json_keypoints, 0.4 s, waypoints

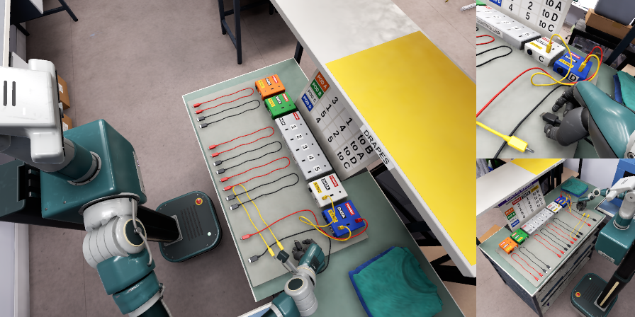R 507 -346 848, -4 33 -94, 98 22 3, 15, tips 15 25 124, 16 66 125, 7 43 70, -10 41 64, -22 40 58. Base. Camera 334 -294 1723, 9 37 -92, 93 -36 -5
{"arm": {"points": [512.2, -385.3, 960.9, 490.2, -349.3, 847.2, 524.4, -341.7, 848.3], "thumb": [15.5, 24.7, 124.3], "index": [15.6, 66.2, 125.4], "middle": [6.5, 43.2, 70.5], "ring": [-9.8, 40.9, 64.2], "little": [-21.8, 39.6, 58.3]}, "base": [0.0, 0.0, 0.000]}

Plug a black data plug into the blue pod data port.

{"arm": {"points": [513.5, -382.0, 963.0, 487.4, -347.9, 849.6, 522.0, -344.0, 848.1], "thumb": [14.5, 25.3, 124.5], "index": [15.7, 66.3, 125.0], "middle": [6.6, 43.2, 73.2], "ring": [-9.8, 40.9, 64.9], "little": [-21.3, 38.6, 59.8]}, "base": [-0.1, 0.0, -0.001]}
